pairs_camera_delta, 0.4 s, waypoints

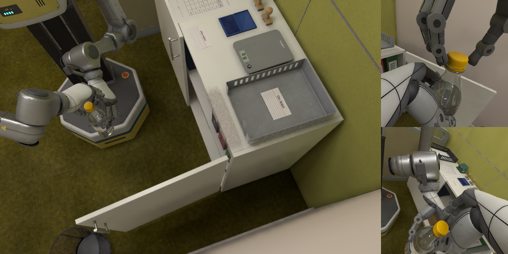R -334 -66 952, 2 38 93, 58 -76 30, 34, tips 15 27 134, 25 76 135, 7 77 135, -11 77 131. L -334 -23 1052, -32 86 40, -89 -41 19, 51, tips 13 -17 134, 25 -82 136, 6 -87 135, -11 -85 131. Camera 1867, -4 -37 -93

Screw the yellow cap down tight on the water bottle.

R: position x=-2 y=-3 z=+1 rotation rx=-0.4 ry=+0.5 rz=-0.1 grip=+1 thumb thumb_x=+0 thumb_y=-1 thumb_z=+0 index index_x=+0 index_y=-1 index_z=+0 middle middle_x=+0 middle_y=+0 middle_z=+0 ring ring_x=+0 ring_y=-1 ring_z=+0 | L: position x=+0 y=-1 z=-1 rotation rx=+0.0 ry=+0.1 rz=+0.0 grip=-15 thumb thumb_x=-4 thumb_y=-22 thumb_z=-4 index index_x=-1 index_y=+9 index_z=-1 middle middle_x=+0 middle_y=+6 middle_z=-1 ring ring_x=+0 ring_y=+4 ring_z=+0
